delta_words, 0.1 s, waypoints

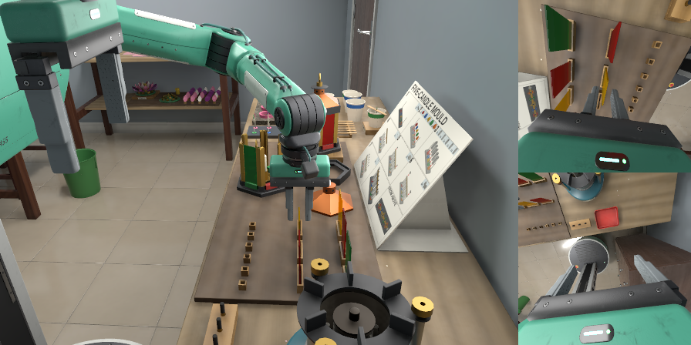R -164 142 375, 0 100 0, -7 0 -100, 110. L 65 456 709, 0 100 0, -100 0 8, 24. Base. Camera 575, -2 45 89, 100 3 0

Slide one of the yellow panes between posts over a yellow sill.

R right 0 tipaway 0 L down 10 away 1 tipaway 0 B500500500
